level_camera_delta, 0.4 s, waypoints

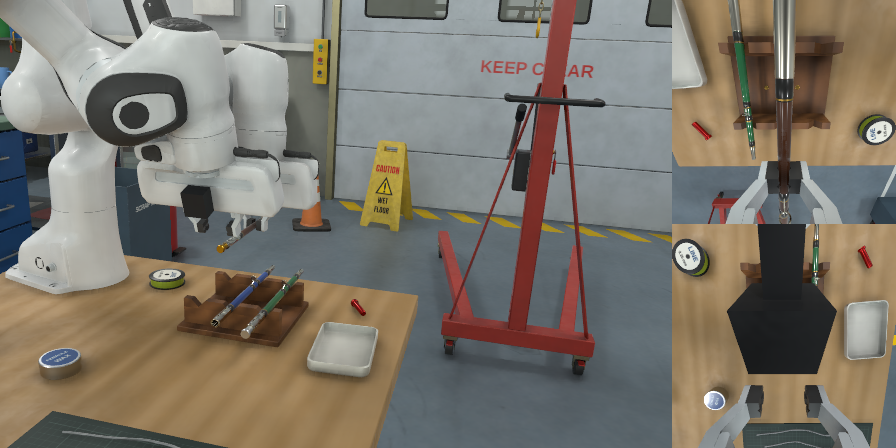R -159 251 816, 7 96 28, 97 0 -25, 36. L -122 288 960, -2 100 -8, -97 0 25, 8. Camera 1241, 1 28 96, 100 -4 0

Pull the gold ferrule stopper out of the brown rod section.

R502519508 L500500500500500500492
